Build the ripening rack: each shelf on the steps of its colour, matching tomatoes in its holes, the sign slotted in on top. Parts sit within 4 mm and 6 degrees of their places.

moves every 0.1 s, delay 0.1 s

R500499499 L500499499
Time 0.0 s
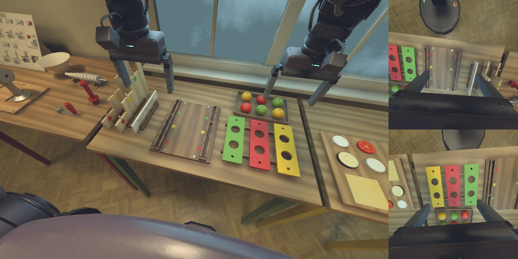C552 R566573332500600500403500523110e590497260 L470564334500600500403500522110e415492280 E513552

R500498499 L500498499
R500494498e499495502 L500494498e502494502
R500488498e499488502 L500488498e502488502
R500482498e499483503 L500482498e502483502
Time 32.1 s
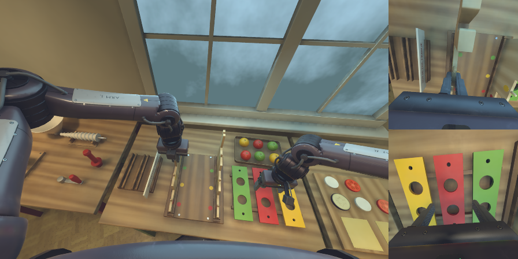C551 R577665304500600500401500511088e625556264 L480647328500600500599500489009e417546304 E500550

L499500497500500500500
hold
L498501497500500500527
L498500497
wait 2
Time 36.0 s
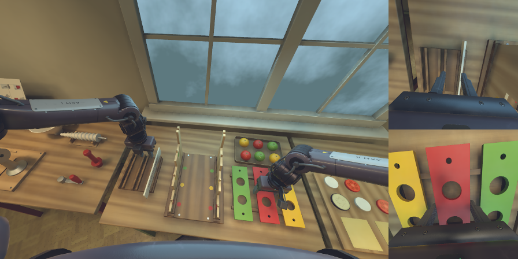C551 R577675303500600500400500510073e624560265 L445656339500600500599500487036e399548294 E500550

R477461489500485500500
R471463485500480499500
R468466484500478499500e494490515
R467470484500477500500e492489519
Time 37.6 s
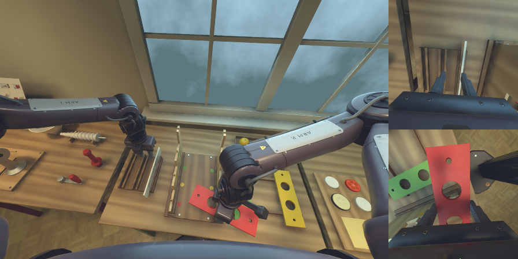C551 R523650282500600500462500408073e588555302 L446654339500600500599500487036e399548294 E500550

R458517512500484500500e454506512
R463516516500488500500e464509507
R473510515501493501500
R485506510501496501500
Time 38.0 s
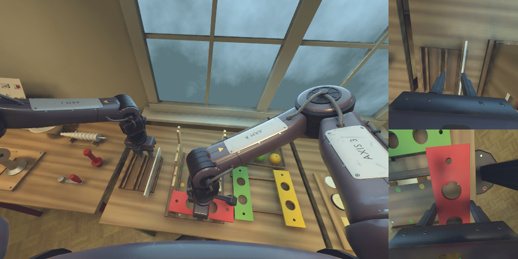C551 R505659287501600499486499401073e567558308 L446656339500600500599500487036e400548295 E500550

R495502504
hold
hold
hold
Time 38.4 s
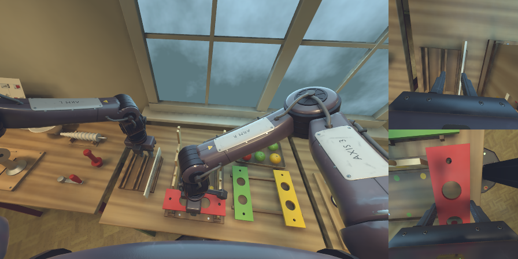C551 R501661290500600500490500401073e564559309 L446656339500600500599500487036e400547295 E500550

hold
hold
hold
R502500498
hold
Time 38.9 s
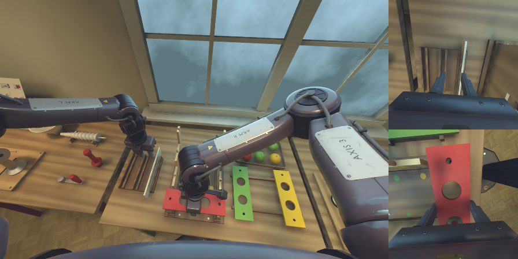C551 R501661290500600500490500401073e564559309 L446656339500600500599500487036e400547294 E500550

R502499499
hold
hold
R501500499
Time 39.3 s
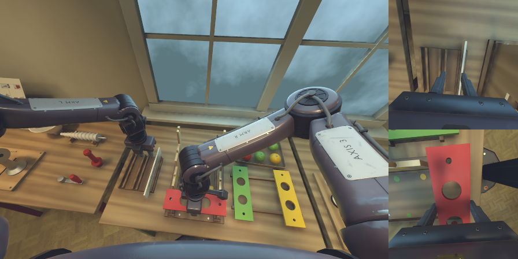C551 R501661290500600500490500401073e564559309 L446656339500600500599500487036e400547295 E500550

R501502500
R502504500
R502504500
R501504500
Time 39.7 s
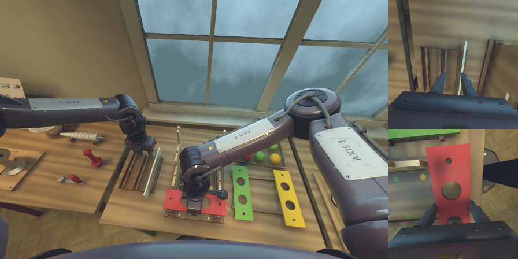C551 R502662290500600500490500401073e564560309 L446656339500600500599500487036e400547295 E500550

R501504500
R501504499
R501505499
R501505499
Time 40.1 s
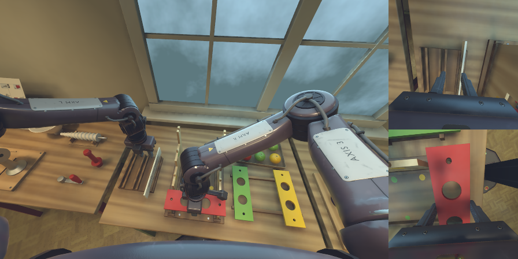C551 R501665291500600500490500401073e564561308 L446656339500600500599500487036e400547294 E500550

R501504499
R501504499
R501505498
R501504498
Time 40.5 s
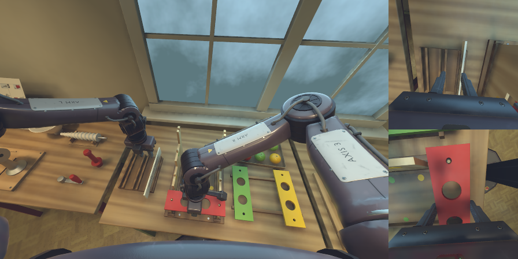C551 R501667291500600500490500401073e564563308 L446656339500600500599500487036e400547294 E500550

R501504499
R501503499
hold
hold
R501500499500500500515
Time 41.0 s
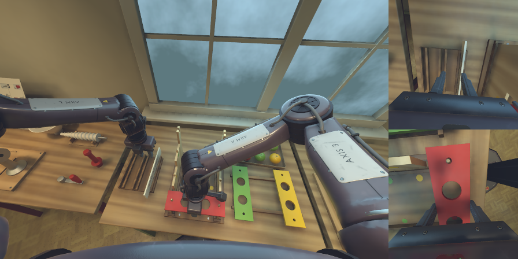C551 R501669291500600500489500401073e563564308 L446656339500600500599500487036e399547295 E500550

hold
hold
hold
R501499499
hold
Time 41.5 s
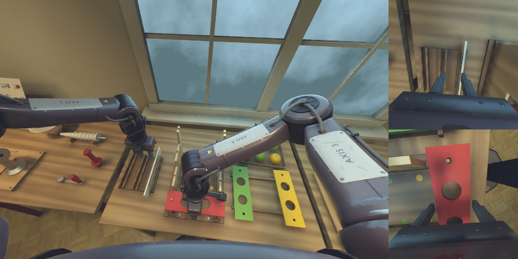C551 R501669291500600500490500401088e564564308 L446656339500600500599500487036e400547294 E500550

L501499499
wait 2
R501491499
R502482499
R507476499500497500500
R516473499500493500500e518477500
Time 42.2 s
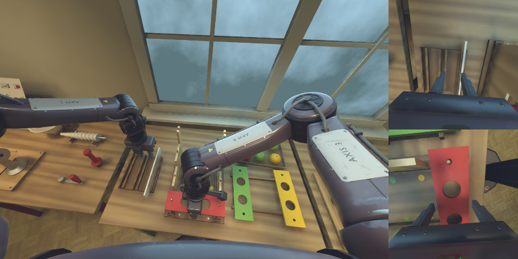C551 R502665291500600500490500401088e565562308 L446656339500600500599500487036e400547294 E500550

R531474500500486500500e531474496
R545478499500480500500e544475490
R552484500500477500500e551477484
R554490502500476500500e555481477
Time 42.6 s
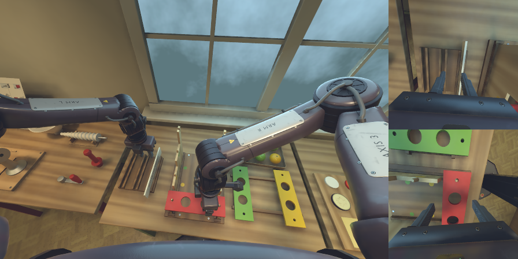C551 R515654291500600500510500401088e578551306 L446656339500600500599500487036e400547295 E500550

R555496503500476500500e554486471
R554500504500475500500e555496464
R553504505500475500500e556512456
R554508505500476499500e551518451
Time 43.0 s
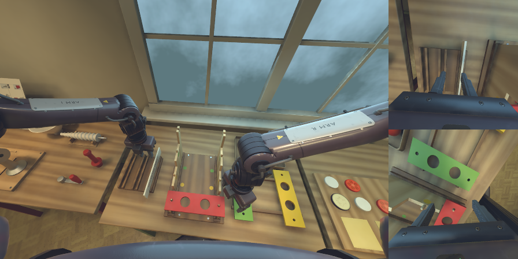C551 R538651293499600500546500411088e602545293 L446656339500600500599500487036e399548295 E500550

R554510506500477499500
R553510507500476500500e534512449 Le502501502
R553511507500476500500e528514449
R554513506501477499500
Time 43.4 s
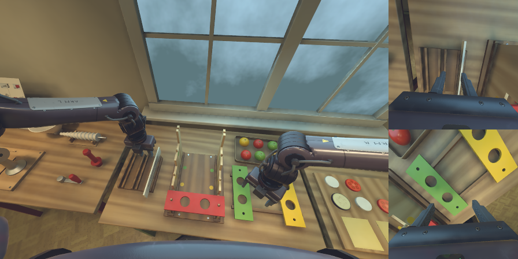C551 R561655296499600500575500434088e622552270 L446655339500600500599500487036e399548295 E500550

R552513507501477499500
R552512508500476500500
R550512507500477500500
R547511506501478499500
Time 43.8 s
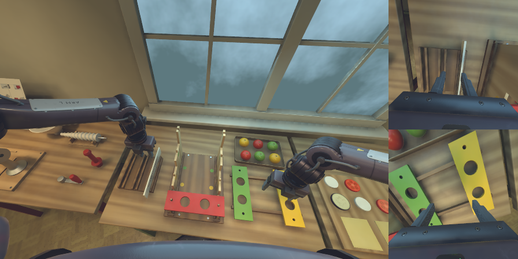C550 R585662299499600499593500464088e629555252 L445656339500600500599500487036e399548295 E500550

R535508504501483500500
R522504503500490500500
R509501501500495499500
hold
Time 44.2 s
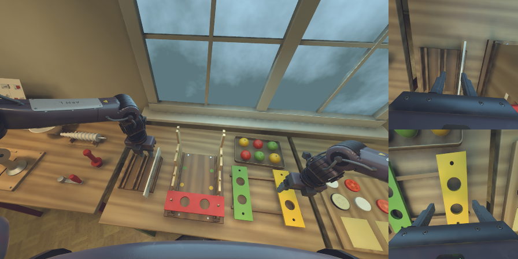C550 R602666302499600500599501488088e630555246 L445656339500600500599500487036e398548295 E500550

hold
hold
hold
hold
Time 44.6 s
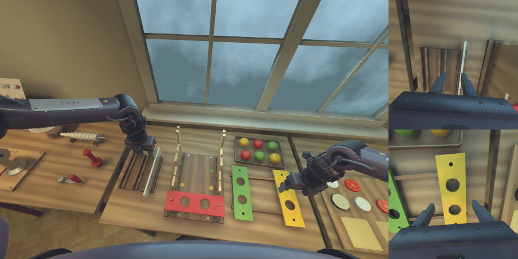C550 R602666302500600500599500490088e630555246 L445656339500600500599500487036e399548295 E500550

hold
R498499500
hold
R498499499
hold
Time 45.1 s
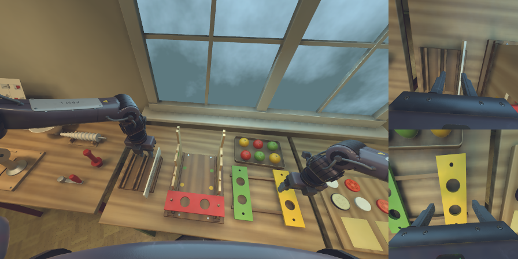C551 R602666302500600500599500490088e630555246 L445656339500600500599500487036e399548295 E500550

hold
R500504498
R500510498
R501515498
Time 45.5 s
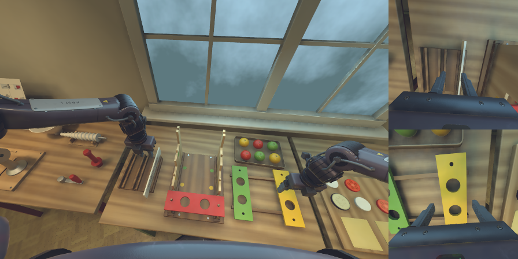C550 R602667302500600500599500490088e630555247 L445656339500600500599500487036e399548295 E500550

R501519498
R500519498
R499518498e497507510
R499514499e497508509
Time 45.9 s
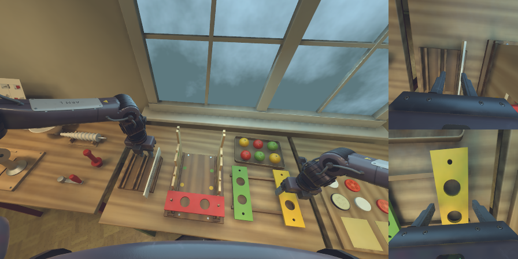C551 R602676301500600500599500490088e629557251 L445656339500600500599500487036e399548295 E500550

R499511498500500500460
R499506500501500500460
R499502499500500500460
hold
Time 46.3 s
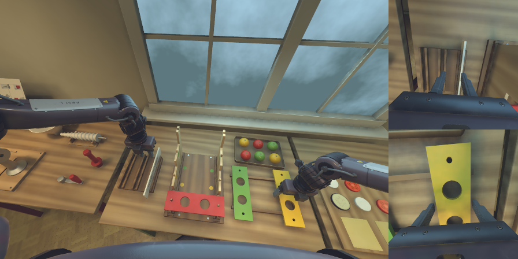C551 R602680301500600500599500490088e628559253 L445656339500600500599500487036e399548295 E500550

hold
hold
hold
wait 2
R499499499500500500460
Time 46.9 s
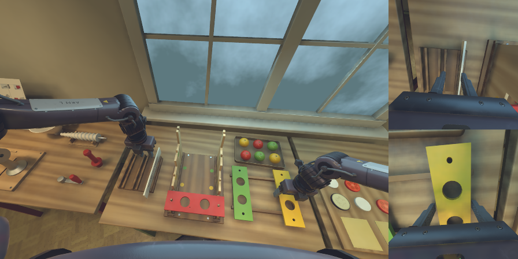C551 R602680301500600500599500490074e628559253 L445656339500600500599500487036e399548295 E500550

R499499499500500500490
R499499499501500500490
R499499499501500500490
hold
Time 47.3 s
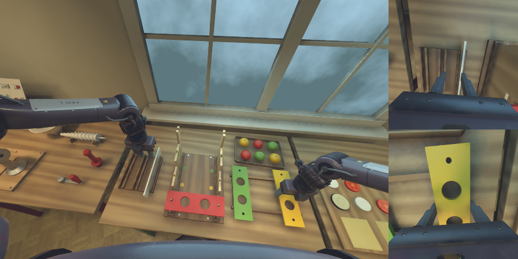C551 R602680301500600500599500490073e628559253 L445656339500600500599500487036e399548295 E500550

R499498499
R500491499
R498482498500500500500
R491475496500496500500
R482470494500490500500
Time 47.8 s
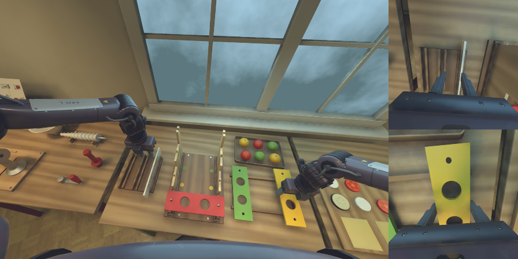C551 R601675301500600500600500490073e629557249 L445656339500600500599500487036e398548295 E500550

R471470491499483500500
R462473488499478500500
R458476488500477500500
R457478488500476500500
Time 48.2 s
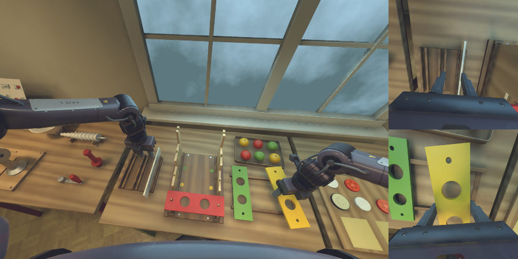C550 R590664298500600500599500514073e630556248 L445656339500600500599500487036e399548295 E500550

R458480488500476500500
R458481489500476500500e492497529
R456481491500476500500e489496537
R455482492500477500500e484497542
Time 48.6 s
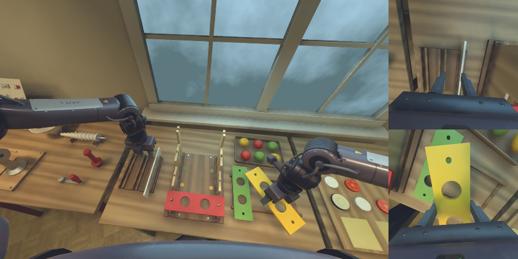C550 R572655293500600500587500549073e628556256 L445656339500600500599500487036e399548295 E500550

R454484494500477500500e478497547
R452485498500476500500e470497552
R449488502499477500500e460491557 Le502502501
R447491507499478501500e452487555
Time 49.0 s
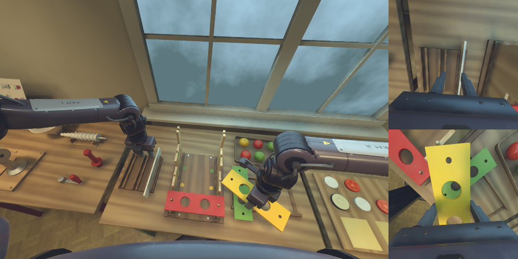C550 R548647291500600500560500580073e613553283 L445656339500600500599500487036e399548295 E500550

R448495513500480500500e450489547
R448498517501481501500e445488540
R450501520500483501500e445487532
R452502523500485501500
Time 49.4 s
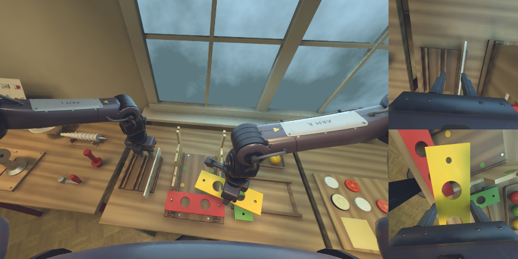C551 R528646297500600500535500594073e596549298 L446656339500600500599500487036e399548295 E500550

R455504524500487500500
R460505524501489500500
R470505518501492501500
R483503511501495501500
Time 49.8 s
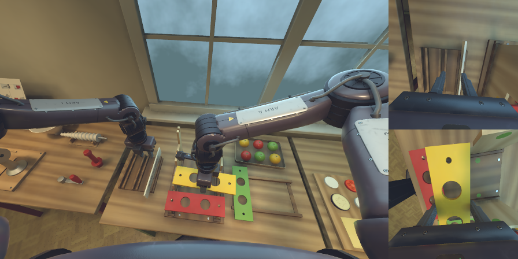C551 R506648309501600500514500599073e572549307 L446656339500600500599500487036e400548294 E500550

R493500505
hold
hold
hold
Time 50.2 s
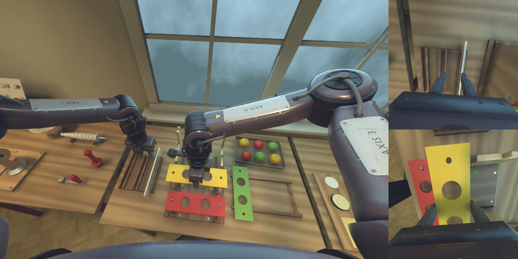C551 R503649311500600500511500599073e570549308 L446656338500600500599500487036e399548294 E500550

R501500499
hold
R502500499
R503500499
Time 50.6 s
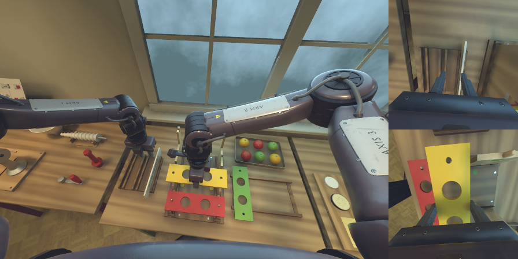C551 R503649311500600500511500599073e570549308 L446656339500600500599500487036e399548294 E500550

hold
hold
hold
R501500499
R501502500
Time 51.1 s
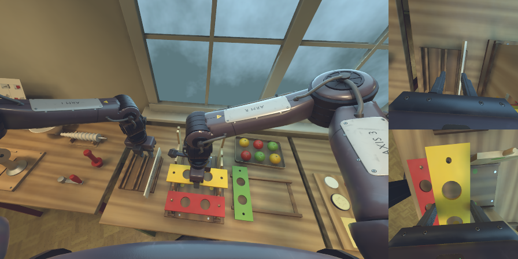C551 R503649311500600500511500599073e570549308 L446656339500600500599500487036e399548294 E500550

R501504500
R501504500
R501504500
R501504500
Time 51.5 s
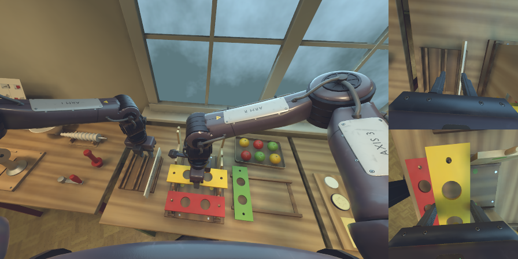C551 R504651312500600500511500599073e570550308 L446656339500600500599500487036e399548294 E500550

R501504499500500500500
R501504499
R501504499
R501504499
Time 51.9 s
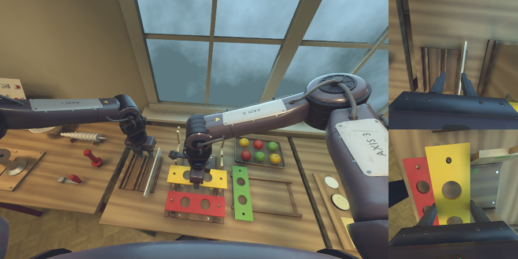C551 R504653312500600500511500599073e569551308 L446656339500600500599500487036e399548294 E500550

R501504499
R501504498
R501504498
R501504499
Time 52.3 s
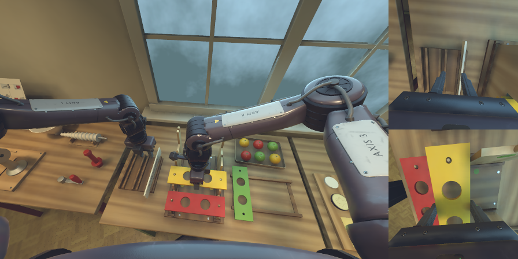C551 R504655312500600500511500599073e569553308 L446656339500600500599500487036e399548294 E500550

R501503499
R501501499
hold
hold
R501500499500500500515
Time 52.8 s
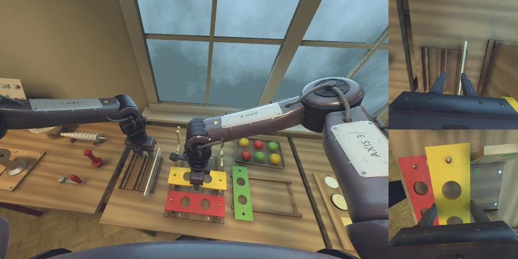C551 R504657312500600500511500599073e569553308 L446656339500600500599500487036e399548295 E500550

hold
hold
hold
hold
hold
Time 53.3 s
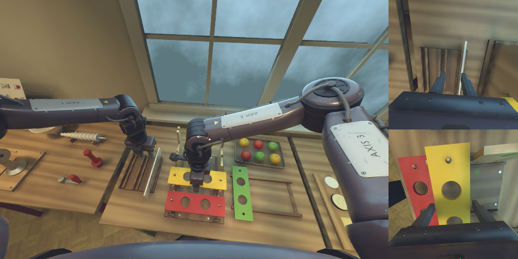C551 R504657312500600500511500599088e569553308 L446656339500600500599500487036e399548294 E500550

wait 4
R501498499
hold
hold
hold
R501493499
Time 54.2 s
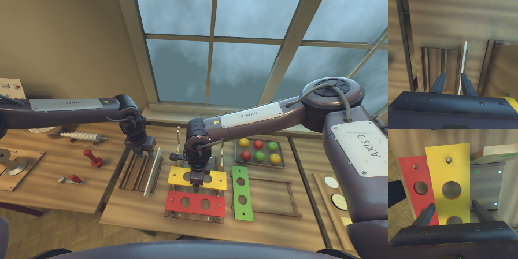C551 R504656312500600500511500599088e569553308 L446656339500600500599500487036e399548294 E500550

R501485499
R504479497500502500500
R509478495500505500500
R520483490500511500500
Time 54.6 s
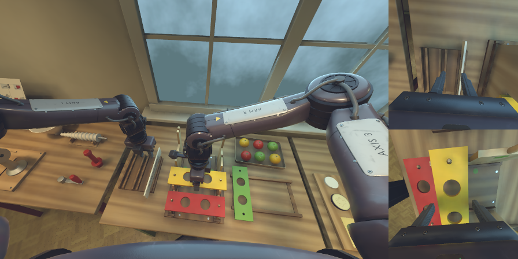C551 R504651311500600500512500599088e571550308 L446656339500600500599500487036e399548294 E500550

R532492484500518500500
R540498482500524500500
R545503482500527500500e543503483
R547508484500529500500e543504479
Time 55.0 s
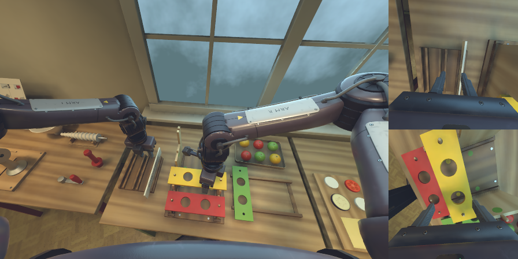C551 R517646306500600500537500593088e584549304 L446656339500600500599500487036e400548294 E500550

R547511487500530500500
R547514490500531500500
R545517494500533500500
R539519500499535500500
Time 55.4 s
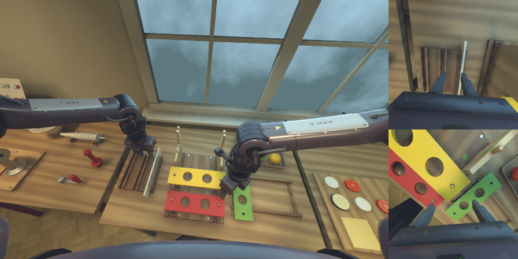C551 R537651301500600500575500566088e604552292 L446656339500600500599500487036e399548294 E500550

R531521506500537500500
R521523511500536499500e507510492
R512521513500533499500e498509501
R505515511500524500500
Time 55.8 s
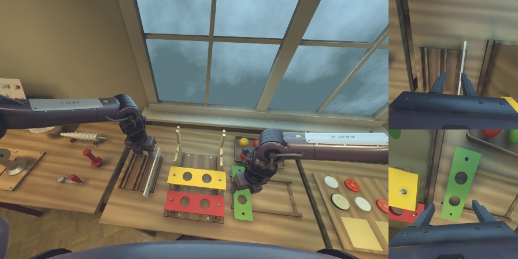C550 R552662304500600500600500509088e613558283 L445656339500600500599500487036e399548295 E500550

R502509507500515500500
R501504503
R500500500501501500500
hold
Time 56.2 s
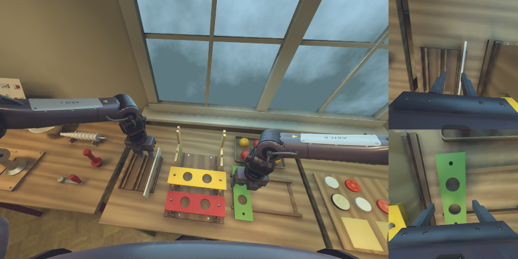C551 R553666307500600500599500489088e613559283 L446656339500600500599500487036e399548294 E500550

R500499499500500500500
hold
R499500499
R500505499
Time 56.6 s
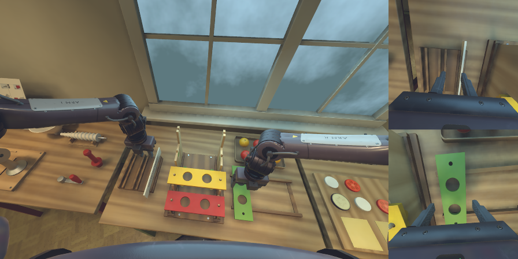C551 R553665307500600500599500489088e613559283 L446656339500600500599500487036e399548295 E500550

R501510498
R501515498
R501519499
R501520499
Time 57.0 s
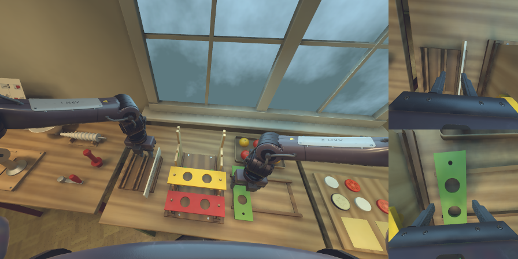C551 R553671307500600500599500489088e612562284 L446656339500600500599500487036e399548295 E500550

R500519499
R500515498
R500511499500500500460
R500506499501501500460
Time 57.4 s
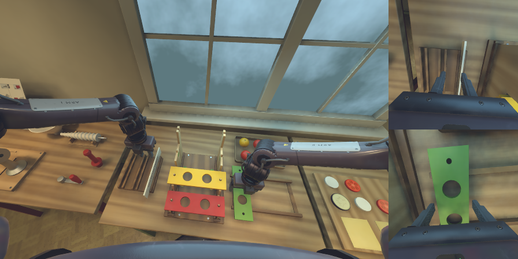C551 R553678307500600499599500490088e610565285 L446656339500600500599500487036e399548294 E500550

R500502499501500500460
R500500499500500500500
hold
R499499499500500500460
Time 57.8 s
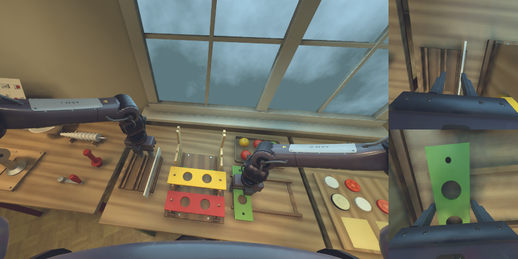C551 R553680307500600500599500489076e610566285 L446656339500600500599500487036e399548295 E500550

R499499499500500500490
R500499499500500500490
R500499499500500500490
hold
hold
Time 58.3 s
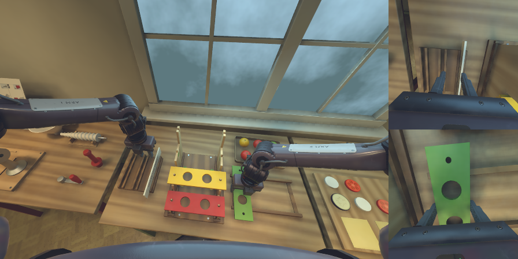C551 R553680307500600500599500489073e610566285 L446656339500600500599500487036e399548294 E500550

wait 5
R499499499
hold
hold
hold
R500492499
